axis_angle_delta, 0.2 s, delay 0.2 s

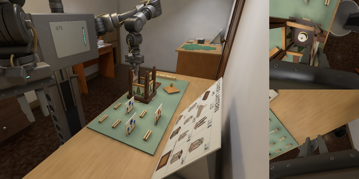R 490 -390 1086, 0 0 -100, -18 -98 0, 22. L 378 231 969, 0 0 -100, -100 -8 0, 22. Base. Camera 866 -509 1312, -49 74 -46, 84 55 -1

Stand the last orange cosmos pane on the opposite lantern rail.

right position: 0.0 0.0 0.0
left position: 0.0 0.0 2.2; rotation: -0.77 -0.64 0.04 0.1; gripper: 2.2
base: 0.0 0.0 0.0
